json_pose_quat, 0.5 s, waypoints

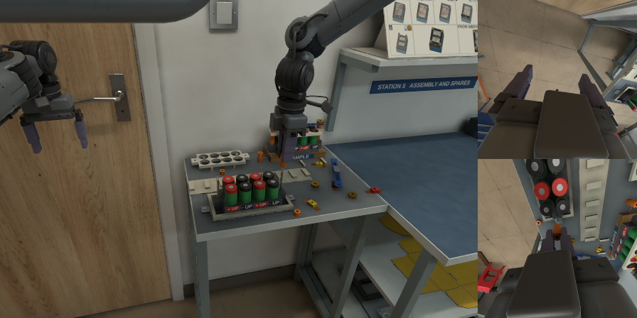R 263 -399 148, 0 0 -100, 100 -6 0, 16. L 419 146 174, 0 0 -100, 0 -100 0, 94. Base. Camera -325 -77 507, 83 -27 -49, -30 -95 2
{"right": {"position": [0.263, -0.399, 0.148], "rotation": [0.001, -0.729, -0.684, 0.001], "gripper": 0.016}, "left": {"position": [0.419, 0.146, 0.174], "rotation": [0.000, -1.000, 0.000, 0.000], "gripper": 0.094}, "base": [0.000, 0.000, 0.000]}

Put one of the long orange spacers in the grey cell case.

{"right": {"position": [0.263, -0.399, 0.124], "gripper": 0.000}, "left": {"position": [0.418, 0.146, 0.174]}}
